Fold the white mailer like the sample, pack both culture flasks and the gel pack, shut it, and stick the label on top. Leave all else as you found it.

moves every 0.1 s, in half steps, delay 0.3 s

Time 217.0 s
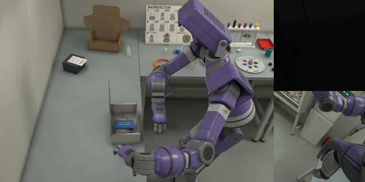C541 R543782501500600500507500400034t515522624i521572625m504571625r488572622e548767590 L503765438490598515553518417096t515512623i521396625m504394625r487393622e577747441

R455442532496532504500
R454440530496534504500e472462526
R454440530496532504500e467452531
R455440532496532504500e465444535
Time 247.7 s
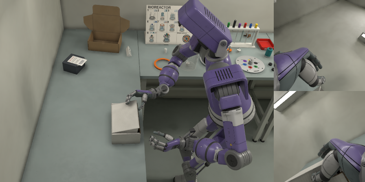C541 R511800559458524413413464533057t515510624i521583625m504582625r488587621e584772652 L536796500412479543541512590024t515473624i521434625m504434625r488433622e629776455

R500512496497500488500r499498501
R500510498497500490500
R500508498
hold
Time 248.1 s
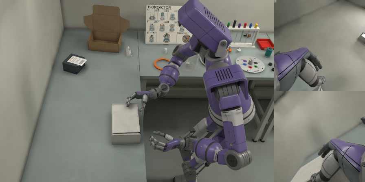C541 R512803558461525411409478534062t515508624i521585625m504585625r488587621e585772653 L536796500412479543541512590024t515473624i521434625m504434625r488433622e629776455

R500478498r498497500
R500446498
R498444500r500499500
Rr501501500
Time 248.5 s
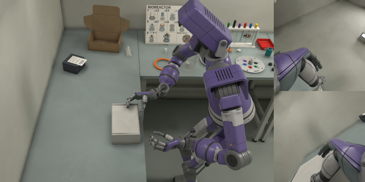C541 R512804558462526411408481534063t515508624i521586625m504586625r488587622e585772653 L537796500412479543541512590024t515473624i521434625m504434625r488433622e629776455

hold
hold
R500498500
Rt500497501i500504501m500502500r500498499
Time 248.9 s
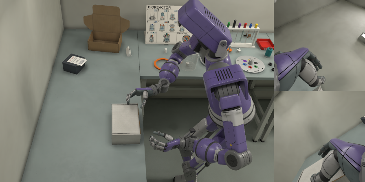C541 R512795557462526411408482534063t515508624i521586625m504586625r487586622e584769655 L536796500412479543541512590024t515473624i521434625m504434625r488433622e629776455

Rt500490501i501510501m501508501r500481493
Rt500485500i502516500m501515501r502459473
Rt500485498i502514498m502517500r503461455
Ri502508498r503478456
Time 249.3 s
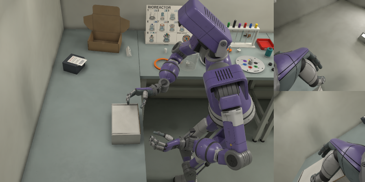C541 R512795557462526411408482534068t515505625i521589626m504587625r487583621e584769655 L536796500412479543541512590024t515473624i521434625m504434625r488433622e629776455

Ri501503499m501506499r501494477
hold
Rr500501496
Rr500501496
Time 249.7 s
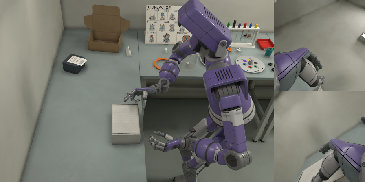C541 R512795557462526411408482534096t515489623i524603625m506606626r490540571e584769655 L536796500412479543541512590024t515473624i521434625m504434625r488433622e629776455

R497500510502502500500t500508501i500495501m500496500 L510500497
R489496539514508501500t500513501i500490501m500490500 L539496485
R484494566524516504500t500515501i500489500m500488500 L566492474
R480492576529520506500t500512500i500493499m500488500 L576490471
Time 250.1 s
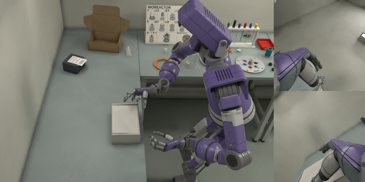C541 R512795558462526411408482534096t515489623i524605625m506606625r490540567e584769655 L537796500412479543541512590024t515473624i521434625m504434625r488433622e629776455

R480492576530520503500t500512500i500492499m500488500 L578490471
R478492576530520503500t500514500i500489500m500488500 L578490469
R478494576528520504500t500513500i500488500m500488500 L566492474e514462475
R478494576531520505500t500510500i500488500m500488500 L539496485
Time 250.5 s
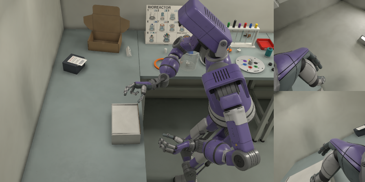C541 R508794572452539422413473541070t515506624i524592626m506592625r490540566e585763661 L550794495412479543541512590024t515473624i521434625m504434625r488433622e634769450

R478494576531520505500t500509500i500488500m500488500
R478494576530520503500t501500500i500495500m500495500e502466518
R478494576528520504500t501505499i500497499m500497499r500500499
R478494574529520506500t500502500i500497500m500497500
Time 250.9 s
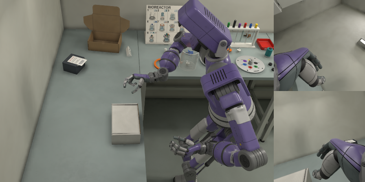C541 R503793588440553440420461545040t515521625i524576626m506576626r490540566e586755666 L562793490412479543541512590024t515473624i521434625m504434625r488433622e638761445

R481496564526516504500t500503500i500498500m500498500
R489496537516510503500t500499500i500501500m500500501
Rt500499500i500499500m500499500r500500501
R500502500t500507499i500496500m500496499r500500499
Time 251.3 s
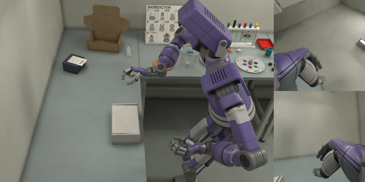C541 R498793605431561461428448546030t515525624i524570625m506570625r490540566e587749670 L561793490412479543541512590024t515473624i521434625m504434625r488433622e638762445

Rt500501500i500498500m500497499r500500501
Rt500504499i500499499m500497499r500501500 B500499500
Rt500498500i500499500m500500501r500500501 B503495502
Rm500501501 B507488506
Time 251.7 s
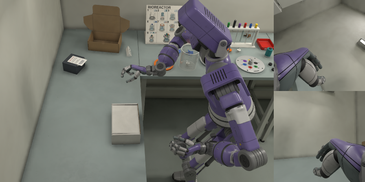C541 R497792609429562466430446546025t515528624i524568625m506567625r490540565e587748670 L561793490412479543541512590024t515473624i521434625m504434625r488433622e638762445

B510481510
B513474512
B516469514
B518468515
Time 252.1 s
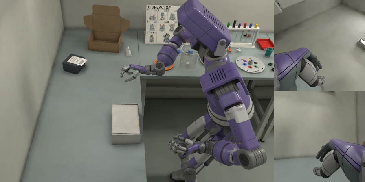C541 R494792610430562466429445545025t515527624i524567625m506567626r490540566e585748672 L560793493412479542540512591024t515473624i521434625m504434625r488433622e637762447

B518468516
B517469515
B514473513
B511479510
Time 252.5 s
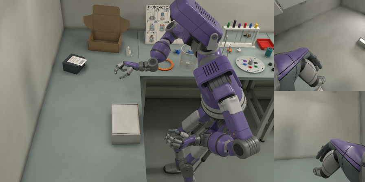C541 R484792618431562463428446542025t515527624i524567625m506567626r490540566e573748682 L555793503410479538536512593024t515473624i521434625m504434625r488433622e635762460

B508486507
B504493503
hold
hold
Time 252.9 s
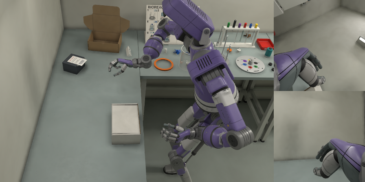C541 R476793624433562460426446540025t515527624i524567625m506567626r490540566e561748692 L551793512409479535533512594024t515473624i521434625m504434625r488433622e631762472

hold
hold
hold
R476508526512508502500
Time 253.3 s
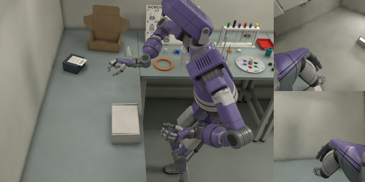C541 R475792624433562460426446539025t515527624i524567625m506567626r490540566e559748693 L551793512408479534532512594024t515473624i521434625m504434625r488433622e631762474

R452516550524516506500
R440522562530520508500
R442522560528518506500
R442520560528520506500
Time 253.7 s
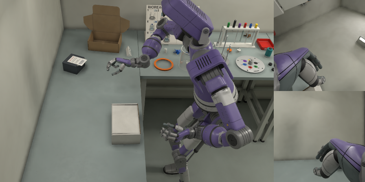C541 R472793628431564466428442539025t515527624i524567625m506567626r490540566e559749693 L550793512408479534532512594024t515473624i521434625m504434625r488433622e631762474

R444520560528520506500
R442522562530520508500
R442522560530520508500
R442522560530520506500
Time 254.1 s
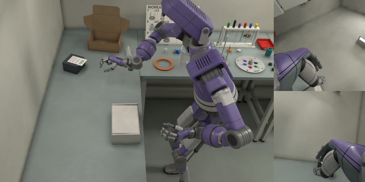C541 R459798641424565490437431535025t515527624i524567625m506567626r490540566e555752689 L550793512408479534532512594024t515473624i521434625m504434625r488433622e631762474

R440522560528520506500e464522462
R442522560528518506500e460522456
R444522556528518506500e462524450
R466514534518512504500
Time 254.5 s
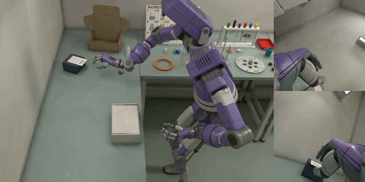C541 R444803657421559518446420526025t515527624i524567625m506567626r490540566e548759681 L550793512408479534532512594024t515473624i521434625m504434625r488433622e631762474

hold
R500498502
hold
R496502502
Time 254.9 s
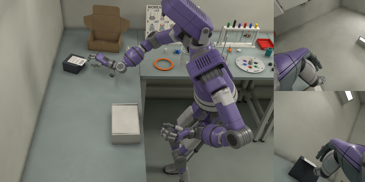C541 R436806665421553532451415520025t515527624i524567625m506567626r490540566e543762674 L550793512408479534532512594024t515473624i521434625m504434625r488433622e631762474

R476514508
R456522516
R452522516
R456514516
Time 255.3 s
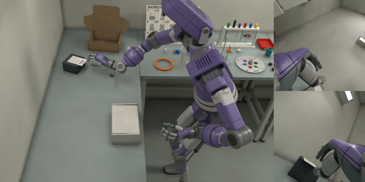C541 R435807666421553532451415520025t515527624i524567625m506567626r490540566e543762674 L550793512408479534532512594024t515473624i521434625m504434625r488433622e631762474

R462506514500502500500
R468500514
R482500508
hold
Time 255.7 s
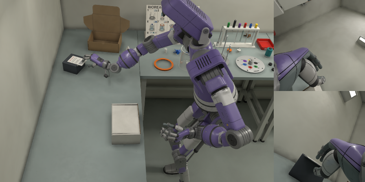C541 R425810669421553532451415520025t515527624i524567625m506567626r490540566e537765664 L550793512408479534532512594024t515473624i521434625m504434625r488433622e631762474

hold
Rt500501501i500498500m500497500
Rt500503501i500496500m500494500
Rt500504500i500496500
Rt500506500i500495500m500494500
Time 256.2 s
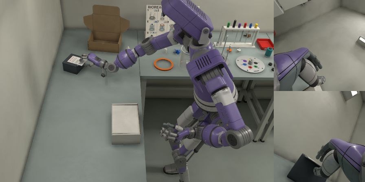C541 R422810670422553533451415520025t515527624i524567625m506567626r490540566e533765659 L550793512408479534532512594024t515473624i521434625m504434625r488433622e631762474

Rt500505500i500495500m500494500
Rt500505500i500495500m500494500
Rt500505500i500495500m500494500
Rt500505500i500495500m500494500
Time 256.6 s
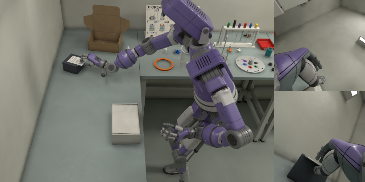C541 R422810670422553533451415520016t515531624i524562625m506561626r490540566e533765659 L550793512408479534532512594024t515473624i521434625m504434625r488433622e631762474

Rt500505500i500495500m500497500
Rt500506500i500495500m500499499
Rt500505498i500499499m500495497r500500499
Rt501509496i499497498m500493496r500500498
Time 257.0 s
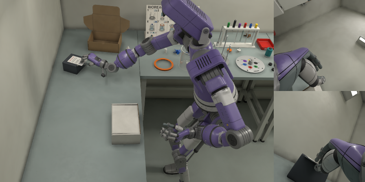C541 R422810670422553533451415520005t515536625i524556626m506555627r490540566e533765659 L550793512408479534532512594024t515473624i521434625m504434625r488433622e631762474

Rt501512495i498495497m499491496r500500497
Rr500500497
Ri499495498r500500497
Rt501509497r500500497
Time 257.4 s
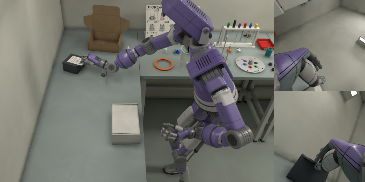C541 R422810671422553533451415520000t516539624i524554625m507554626r490540565e533765659 L550793512408479534532512594024t515473624i521434625m504434625r488433622e631762474

R500504500m500492497r500500497
Rr500500497
hold
Rr500501497
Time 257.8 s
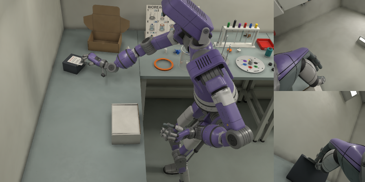C541 R422810670421552533452415520000t515540624i524554625m506554626r490540561e533765659 L550793512408479534532512594024t515473624i521434625m504434625r488433622e631762474

hold
R500502500
R498500500m499492496r500501499
R496482500
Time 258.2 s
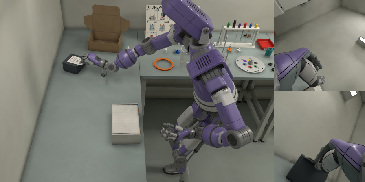C541 R422810671421552533452415520000t516540624i524553625m507554626r490541558e533765659 L550793512408479534532512594024t515473624i521434625m504434625r488433622e631762474

R492462502
R490450504
R492448504e502472534
R494448502
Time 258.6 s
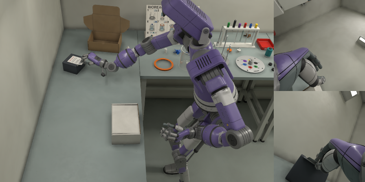C541 R422808671422553533451415520000t515540624i524553625m507553626r490542556e533764661 L550793512408479534532512594024t515473624i521434625m504434625r488433622e631762474

R496450502
R500442500
R506436498
R512434496
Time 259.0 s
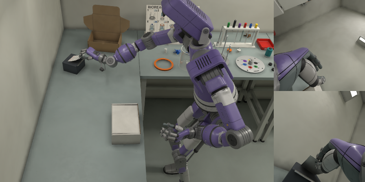C541 R420798671422553533451415520000t515541623i524553625m507552625r490542556e534759668 L550793512408479534532512594024t515473624i521434625m504434625r488433622e631762474

R514440494
R510460496
R504488498
hold
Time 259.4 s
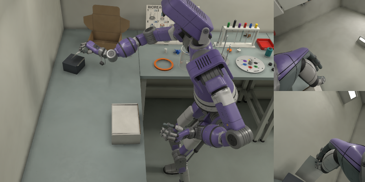C541 R421785671422553533451415520000t515541623i524553625m507552625r490542556e537754675 L550793512408479534532512594024t515473624i521434625m504434625r488433622e631762474

hold
hold
R522500462500496500500e506496508 L482500500486508504500t500498500i500502500m500502500r500502500
R546500424500492500500 L464500500474516508500t500497500m500501500
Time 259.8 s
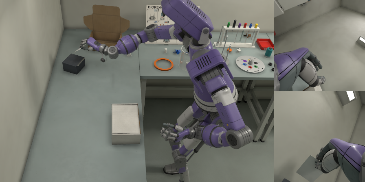C541 R423779670422553533451415520000t515541623i524553625m507552625r490542556e538752678 L550793512408479534532512594024t515473624i521434625m504434625r488433622e631762474

R557502406500490500500 L458500500468520508500t501491498i500505499m500502499
R557502406500490500500 L458500500468520508500t500499500i500501500m500501500
R555502410500490500500 L458500500468520508500t500495499i500503499m500502500
R555502408500490500500 L456498502466520508500t499504501i500498500m500500501
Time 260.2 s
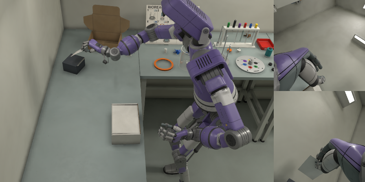C541 R427779663421553530451415519000t515541623i524553625m507552625r490542556e540752679 L547793512411480541537522590021t515471624i521435625m504435625r488434622e628762472

R555502408500490500500e498514488 L458498502468520508500
R555500408500490500500e494514484 L458498500468520508500t500504501i500498501
R553500410500490500500e494520480 L458498502468520508500
R555502408500490500500e494528474 L458498502468520508500
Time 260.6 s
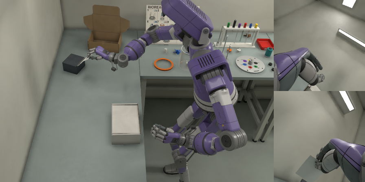C541 R439780642419553524449415515000t515541623i524553625m507552625r490542556e542755679 L538793513420487558548545576015t515467623i521438624m504436625r488435622e621760469

R555502408500490500500e494530470 L458498502468520508500
R557502406500490500500e492530464 L456498502466520508500
R555500408500490500500e490530458 L456498502466520508500
R555502408500490500500e490532454 L458498502468520508500
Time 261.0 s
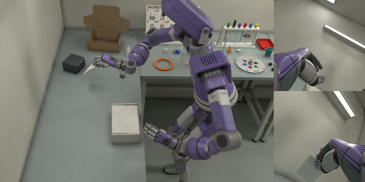C541 R451780623417553519448415511000t515541623i524553625m507552625r490542556e541759675 L529793514430498571554564555020t515471624i521436625m504436626r488435622e615759466

R555502408500490500500e492534448 L458496504468520508500
R555502408500490500500e492534444 L456496504468520508500
R555500408500490500500e492534440 L456496504466520508500
R555502408500490500500e494532436 L458498504468520508500
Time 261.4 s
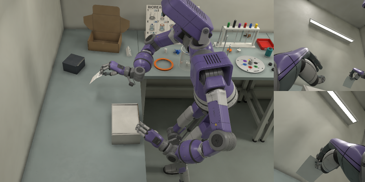C541 R463780603416553513448415508000t515541623i524553625m507552625r490542556e539766667 L520793515441513580556577529020t515471624i521436625m504436626r488435622e607757463

R555500408500490500500e496530434 L458496504468520508500
R555502408500490500500e500528430 L458496506468520508500
R555502408500490500500e502526426 L458496506468520508500
R555500406500490500500e504524424 L456496504466520508500
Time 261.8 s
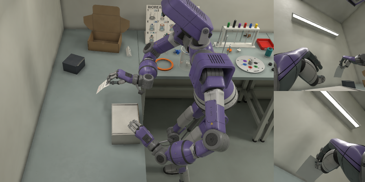C541 R475780583415553507447415504000t515541623i524553625m507552625r490542556e538773654 L511793516452529583553584501020t515471624i521436625m504436626r488435622e599755462

R555502410500490498500e508522424 L458498504468518508500
R557502408500490498500e511518422 L458496506468520510500
R555500408498490500500e515514420 L458496508468520508500
R551500412500490500500e516510426 L456496508466520508500
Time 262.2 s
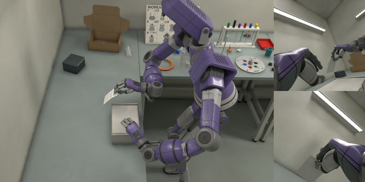C541 R487780563415553501447415500000t515541623i524553625m507552625r490542556e538779639 L503793517462547580547584473020t515471624i521436625m504436626r488435622e590754462

R530500448500494500500e510506456 L458496506466520508500
R512500482 L462496506468518508500
L476498506480512506500
hold
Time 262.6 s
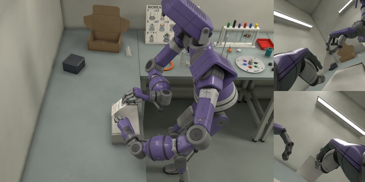C541 R499780543415553495447415497000t515541623i524553625m507552625r490542556e542782622 L494793518470563572535577447020t515471624i521436625m504436626r488435622e579751463

L500500500
hold
hold
hold
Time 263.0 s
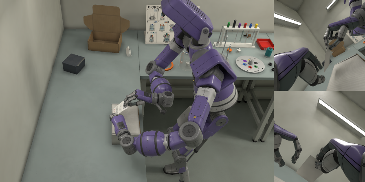C541 R500781541415553494447415496000t515541623i524553625m507552625r490542556e542782620 L488793519474572564527569433020t515471624i521436625m504436626r488435622e572749464

R500524500 L500500500
R504548500500502500500
R512552500t501507498r500501500
R518542498
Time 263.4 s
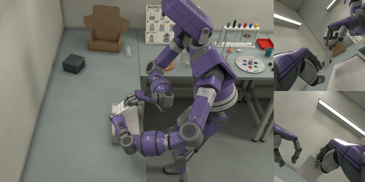C541 R500780541415553494447415496000t515541623i524553625m507552625r490542556e542782620 L488793518474572564527569433020t515471624i521436625m504436626r488435622e572749464

R522538500
R524536502e534520502 L500502506
R522534502e534518502 L500510536
R520532502 L500518568
